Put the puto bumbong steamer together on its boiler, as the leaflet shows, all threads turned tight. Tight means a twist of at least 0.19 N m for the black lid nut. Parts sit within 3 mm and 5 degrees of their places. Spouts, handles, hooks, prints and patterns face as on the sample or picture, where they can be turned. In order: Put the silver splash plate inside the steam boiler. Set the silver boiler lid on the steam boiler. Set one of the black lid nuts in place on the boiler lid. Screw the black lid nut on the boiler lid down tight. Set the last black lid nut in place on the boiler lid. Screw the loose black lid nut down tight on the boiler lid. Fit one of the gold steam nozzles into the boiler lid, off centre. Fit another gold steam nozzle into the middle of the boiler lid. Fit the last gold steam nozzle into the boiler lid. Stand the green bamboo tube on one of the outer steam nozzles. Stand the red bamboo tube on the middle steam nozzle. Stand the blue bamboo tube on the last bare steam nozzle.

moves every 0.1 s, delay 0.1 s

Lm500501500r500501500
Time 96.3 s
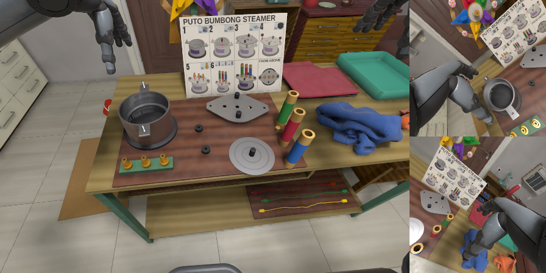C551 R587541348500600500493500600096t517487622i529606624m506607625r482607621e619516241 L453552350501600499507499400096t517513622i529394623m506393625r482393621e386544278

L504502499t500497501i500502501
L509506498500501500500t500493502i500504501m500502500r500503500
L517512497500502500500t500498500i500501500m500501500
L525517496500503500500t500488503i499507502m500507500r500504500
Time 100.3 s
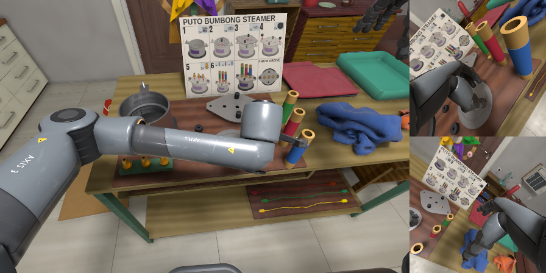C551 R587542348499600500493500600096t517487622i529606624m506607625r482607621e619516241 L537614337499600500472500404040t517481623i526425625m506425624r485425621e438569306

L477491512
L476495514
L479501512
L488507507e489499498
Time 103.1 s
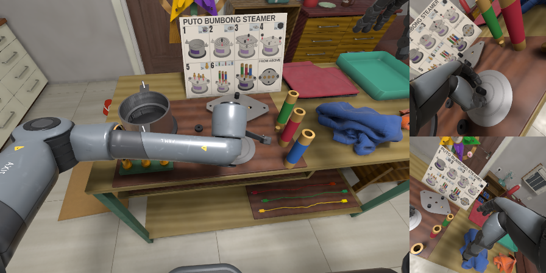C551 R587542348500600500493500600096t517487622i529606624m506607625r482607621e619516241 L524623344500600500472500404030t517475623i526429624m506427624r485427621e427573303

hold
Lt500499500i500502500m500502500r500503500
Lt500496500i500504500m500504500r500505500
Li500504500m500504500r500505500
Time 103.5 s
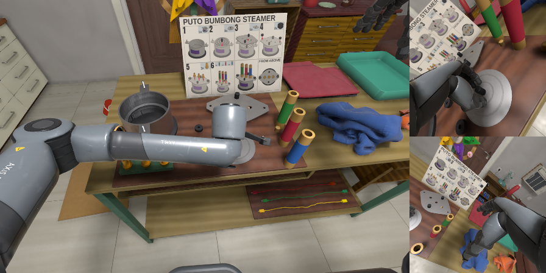C551 R587542348500600500493500600096t517487622i529606624m506607625r482607621e619516241 L524623344500600500472500404033t517478623i526429624m506428624r485428621e427573303

Lt500496500i500504500m500504500r500505500
Lt500497500i500504500m500504500r500505500
Lt500497500i500504500m500504500r500505500
Lt500497500i500504500m500504500r500505500
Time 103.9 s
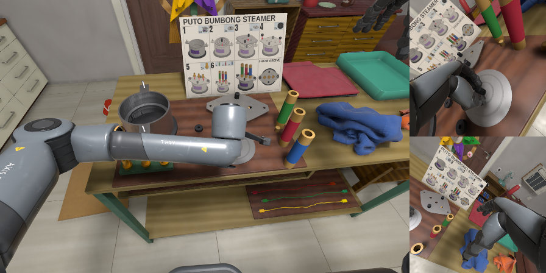C551 R587542348500600500493500600096t517487622i529606624m506607625r482607621e619516241 L524623344500600500472500404023t517474623i525434624m506434624r486435621e427573303

Lt500497500i500504500m500504500r500505500
Lt500496500i500505500m500504500r500505500
Lt500496500i500499500m500504500r500505500
Lt500496500i500498500m500504500r500505500
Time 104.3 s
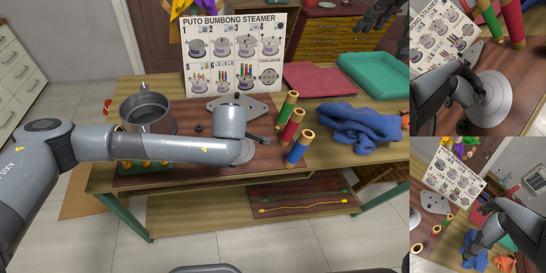C551 R587542348500600500493500600096t517487622i529606624m506607625r482607621e619516241 L524623344500600500472500404014t517470623i525438625m506439624r486441621e427573303

Lt500496500m500505500r500505500
Lt500498500i500502500m500500499r500501500
Lt500494498i500505499m500501499
Lt500491497i499507499m500502499
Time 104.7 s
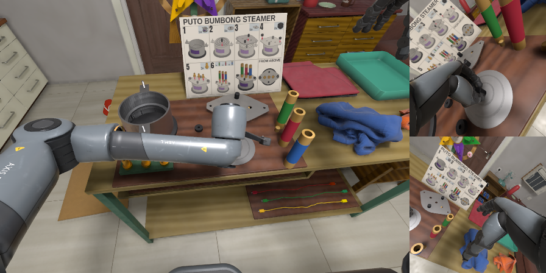C551 R587542348500600500493500600096t517487622i529606624m506607625r482607621e619516241 L524623344500600500472500404012t517468624i525437625m506440624r487445621e427573303

Lt501490497i500506498m500503499r500499500
Lt501490497m500504499
Lm500504498
Lt501489497i499507498m500505498r500501500
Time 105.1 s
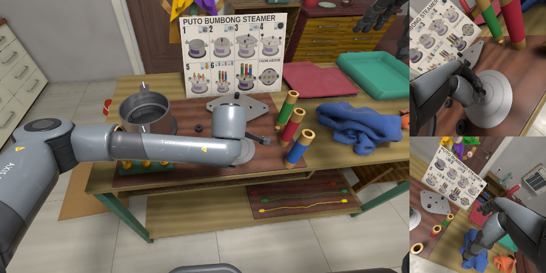C551 R587542348500600500493500600096t517487622i529606624m506607625r482607621e619516241 L524623344500600500472500404009t517466623i525439624m506441624r487445621e427573303

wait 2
L500492499
L500483499e498490503
L499471500e497485504
L496460501e496482504
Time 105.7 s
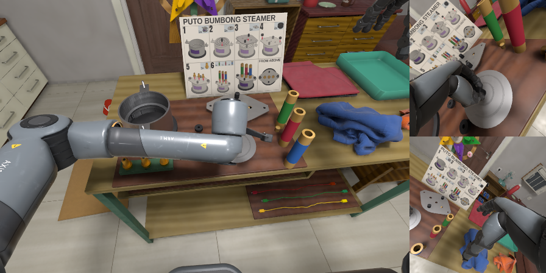C551 R587541348500600500493500600096t517487622i529606624m506607625r482607621e619516241 L524617344500600500472500404009t517466623i525439624m506441624r487445621e427569304

L491453502t502487496i499508498e492479503
L484452503t502485495i499509497m500505498e487478501
L475456506t502484495i499510497m500506498e479481497
L466462508t502484494e473482493
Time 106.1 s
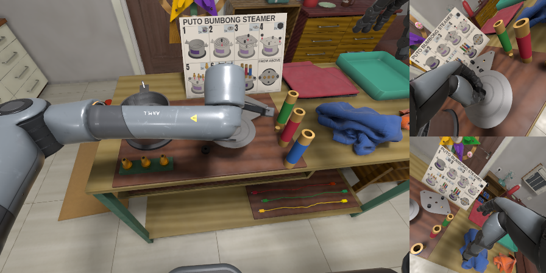C551 R587542348499600500493500600096t517487622i529606624m506607625r482607621e619516241 L517597346500600500472500404009t517465623i525439625m506441624r487445621e421561304

L458471510e467486488
L454479512m500506497e465491484
L451487513e463492480
L450491513
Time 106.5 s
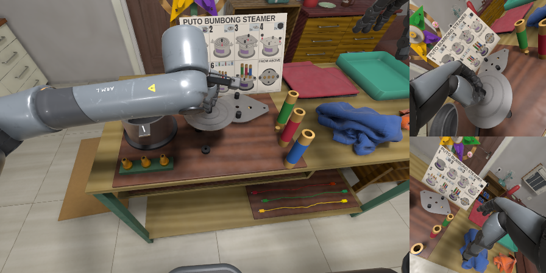C551 R587541348499600500493500600096t517487622i529606624m506607625r482607621e619516241 L498587351500600500472500404008t517465623i525439625m506441624r487445621e406555297

L449494513
L449494512
L450494512
L450494513
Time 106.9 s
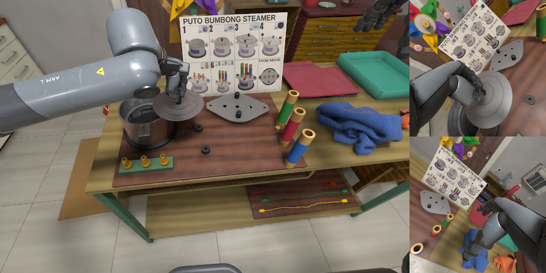C551 R587541348499600500493500600096t517487622i529606624m506607625r482607621e619516241 L476584356500600500472500404008t517465623i525439625m506441624r487445621e392553285

L450494513e478490474
L451497513e481489476
L459508511
L470521507
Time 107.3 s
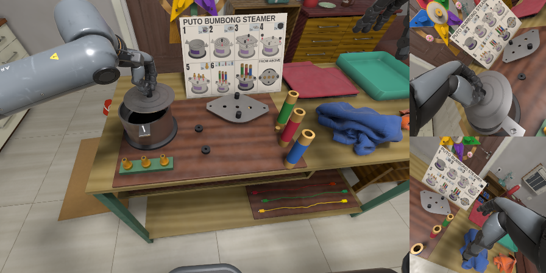C551 R587541348500600500493500600096t517487622i529606624m506607625r482607621e619516241 L455585362500600500472500404008t517465623i525439625m506441624r487445621e384550275

L484522504
L496518501
L500510500
hold
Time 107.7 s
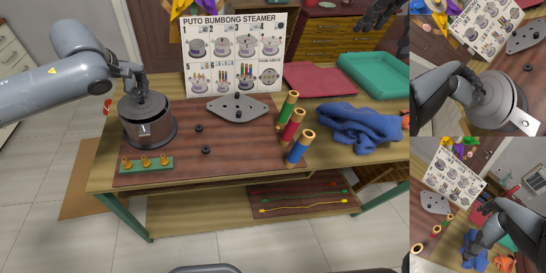C551 R587541348500600500493500600096t517487622i529606624m506607625r482607621e619516241 L451593363500600500473500404008t517465623i525439625m506441624r487445621e383553272

hold
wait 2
L501502501
L501504502500500499500
L500506503500500498500
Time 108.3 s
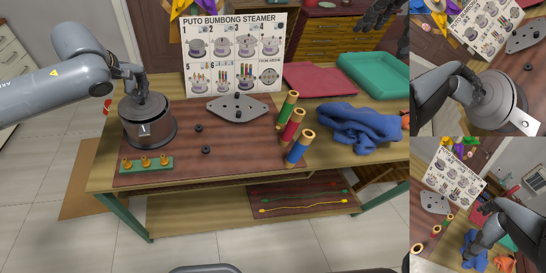C551 R587541348500600500493500600096t517487622i529606624m506607625r482607621e619516241 L451593363500600500473500404008t517465623i525439625m506441624r487445621e383554273

L500506503500500498500
L501507501
L501508500
L500510500t502486495i499511496
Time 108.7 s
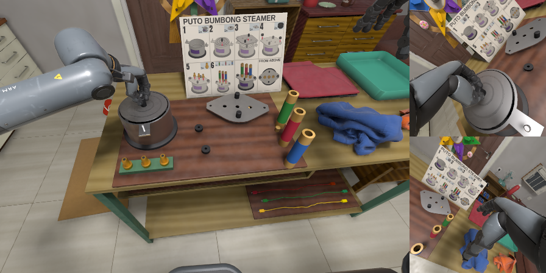C551 R587541348500600500493500600096t517487622i529606624m506607625r482607621e619516241 L452596364502600500473501404008t517465623i525439625m506441624r487445621e383555273

L500512500
L500514500
L500514500
L500513499
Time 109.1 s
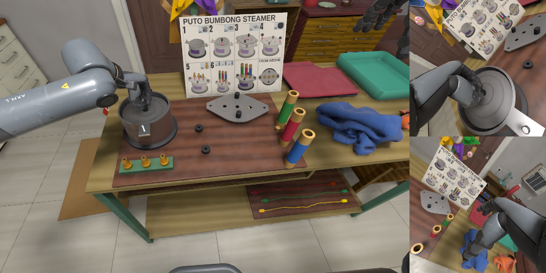C551 R587541348500600500493500600096t517487622i529606624m506607625r482607621e619516241 L452602364502600500473501404009t517465623i525439625m506441624r487445621e383558272

L500512499
L500511500
L500509500
L500505500
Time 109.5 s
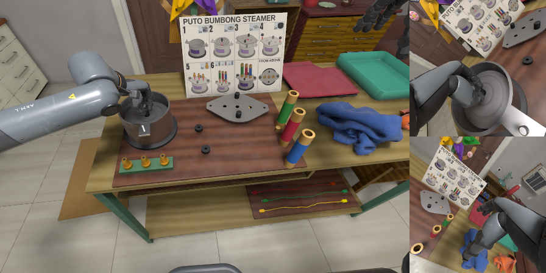C551 R587541348500600500493500600096t517487622i529606624m506607625r482607621e619516241 L452608364502600500473501404009t517465623i525439625m506441624r487445621e383560272

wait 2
L500500500t502488496i499508497m500504498
Lt501496499i500503499m500502499
Lt500501500i500499500m500499500r500499500
Lt500501500i500499500m500499500r500498500
Lt500501500i500498500m500498500r500497500
